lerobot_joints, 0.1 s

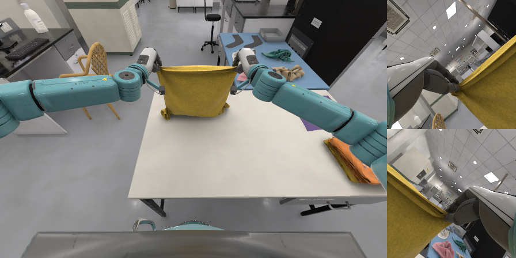R joints 65 39 -68 95 -10 -44 79, 677 -172 1147, 74 10 -66, 66 8 75, 0, tips 16 37 125, 21 51 126, 9 51 126. L joints 87 38 -98 95 -11 -51 102, 676 144 1148, 74 -10 -66, -66 8 -75, 0, tips 16 -39 125, 22 -52 126, 2 -48 124. Torso joints 397. Base. Head 0 52. Camera 116 0 1447, 62 0 -79, 0 -100 0
{"right_j1.pos": 65.0, "right_j2.pos": 39.4, "right_j3.pos": -67.8, "right_j4.pos": 95.0, "right_j5.pos": -10.0, "right_j6.pos": -44.0, "right_j7.pos": 78.7, "right_grip.pos": 0, "right_thumb_x.pos": 15.8, "right_thumb_y.pos": 36.6, "right_thumb_z.pos": 125.3, "right_index_x.pos": 21.0, "right_index_y.pos": 50.8, "right_index_z.pos": 125.8, "right_middle_x.pos": 8.7, "right_middle_y.pos": 51.4, "right_middle_z.pos": 125.7, "left_j1.pos": 86.7, "left_j2.pos": 37.6, "left_j3.pos": -98.4, "left_j4.pos": 94.7, "left_j5.pos": -10.9, "left_j6.pos": -50.7, "left_j7.pos": 102.2, "left_grip.pos": 0, "left_thumb_x.pos": 15.7, "left_thumb_y.pos": -39.2, "left_thumb_z.pos": 125.5, "left_index_x.pos": 22.4, "left_index_y.pos": -52.2, "left_index_z.pos": 126.3, "left_middle_x.pos": 2.1, "left_middle_y.pos": -47.9, "left_middle_z.pos": 124.4, "t1.pos": 397.2, "forward.pos": 0.0, "left.pos": 0.0, "turn_left.pos": 0.0, "pan.pos": 0.0, "tilt.pos": 51.9}

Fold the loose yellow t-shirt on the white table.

{"right_j1.pos": 60.6, "right_j2.pos": 42.3, "right_j3.pos": -67.7, "right_j4.pos": 100.9, "right_j5.pos": -12.2, "right_j6.pos": -46.3, "right_j7.pos": 79.6, "right_grip.pos": 0, "right_thumb_x.pos": 19.4, "right_thumb_y.pos": 74.1, "right_thumb_z.pos": 106.4, "right_index_x.pos": 18.5, "right_index_y.pos": 25.5, "right_index_z.pos": 112.8, "right_middle_x.pos": 5.2, "right_middle_y.pos": 39.0, "right_middle_z.pos": 118.8, "left_j1.pos": 83.6, "left_j2.pos": 40.0, "left_j3.pos": -98.6, "left_j4.pos": 100.4, "left_j5.pos": -12.8, "left_j6.pos": -54.3, "left_j7.pos": 102.2, "left_grip.pos": 0, "left_thumb_x.pos": 19.5, "left_thumb_y.pos": -78.0, "left_thumb_z.pos": 105.6, "left_index_x.pos": 17.6, "left_index_y.pos": -25.3, "left_index_z.pos": 112.3, "left_middle_x.pos": 5.3, "left_middle_y.pos": -38.6, "left_middle_z.pos": 119.0, "t1.pos": 397.3, "forward.pos": 0.0, "left.pos": -0.2, "turn_left.pos": 0.0, "pan.pos": -0.1, "tilt.pos": 51.9}
